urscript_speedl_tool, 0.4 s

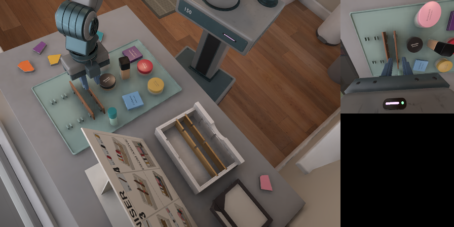R -149 618 407, -1 100 -2, 79 3 61, 26. Camera 721, 13 88 46, 99 -14 0

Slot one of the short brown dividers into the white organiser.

speedl(in_tool([0.003, -0.003, 0.001, -0.01, 0.00, 0.00]), a=5)
rq_move(196)
